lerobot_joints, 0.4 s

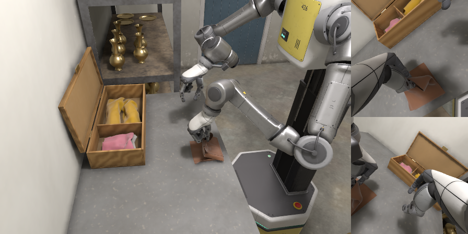R joints 51 25 -72 120 14 -92 84, 544 50 153, 7 8 -99, 98 17 9, 22, tips 14 24 134, 16 77 136, 7 47 80, -11 43 72. L joints 19 34 -33 122 28 -100 47, 513 218 66, -32 1 -95, -95 3 32, 0, tips 17 -40 135, 18 -56 136, 7 -48 68, -11 -47 60. Torso joints 789. Base. Camera 710 925 742, -9 -78 -61, -99 12 0
{"right_j1.pos": 50.5, "right_j2.pos": 25.5, "right_j3.pos": -72.1, "right_j4.pos": 120.4, "right_j5.pos": 14.1, "right_j6.pos": -92.2, "right_j7.pos": 84.1, "right_grip.pos": 21, "right_thumb_x.pos": 14.2, "right_thumb_y.pos": 24.2, "right_thumb_z.pos": 134.0, "right_index_x.pos": 16.4, "right_index_y.pos": 77.2, "right_index_z.pos": 135.7, "right_middle_x.pos": 6.9, "right_middle_y.pos": 46.8, "right_middle_z.pos": 80.0, "right_ring_x.pos": -10.5, "right_ring_y.pos": 43.4, "right_ring_z.pos": 71.5, "left_j1.pos": 18.5, "left_j2.pos": 33.8, "left_j3.pos": -32.8, "left_j4.pos": 121.9, "left_j5.pos": 27.7, "left_j6.pos": -100.4, "left_j7.pos": 47.2, "left_grip.pos": 0, "left_thumb_x.pos": 16.8, "left_thumb_y.pos": -40.1, "left_thumb_z.pos": 134.9, "left_index_x.pos": 17.8, "left_index_y.pos": -56.0, "left_index_z.pos": 135.8, "left_middle_x.pos": 6.7, "left_middle_y.pos": -48.4, "left_middle_z.pos": 67.6, "left_ring_x.pos": -11.1, "left_ring_y.pos": -47.0, "left_ring_z.pos": 60.0, "t1.pos": 788.7, "forward.pos": 0.0, "left.pos": 0.0, "turn_left.pos": 0.0}

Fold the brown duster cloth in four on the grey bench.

{"right_j1.pos": 50.6, "right_j2.pos": 25.5, "right_j3.pos": -72.0, "right_j4.pos": 120.5, "right_j5.pos": 14.2, "right_j6.pos": -92.3, "right_j7.pos": 84.1, "right_grip.pos": 21, "right_thumb_x.pos": 14.6, "right_thumb_y.pos": 24.3, "right_thumb_z.pos": 134.0, "right_index_x.pos": 16.3, "right_index_y.pos": 76.8, "right_index_z.pos": 135.7, "right_middle_x.pos": 6.8, "right_middle_y.pos": 46.4, "right_middle_z.pos": 79.6, "right_ring_x.pos": -10.6, "right_ring_y.pos": 43.8, "right_ring_z.pos": 71.4, "left_j1.pos": 23.8, "left_j2.pos": 33.1, "left_j3.pos": -32.0, "left_j4.pos": 115.1, "left_j5.pos": 38.1, "left_j6.pos": -106.3, "left_j7.pos": 50.2, "left_grip.pos": 0, "left_thumb_x.pos": 19.7, "left_thumb_y.pos": -64.1, "left_thumb_z.pos": 125.2, "left_index_x.pos": 22.7, "left_index_y.pos": -32.4, "left_index_z.pos": 125.0, "left_middle_x.pos": 6.7, "left_middle_y.pos": -48.4, "left_middle_z.pos": 67.9, "left_ring_x.pos": -10.9, "left_ring_y.pos": -46.8, "left_ring_z.pos": 60.2, "t1.pos": 788.0, "forward.pos": -0.1, "left.pos": 0.0, "turn_left.pos": 0.0}
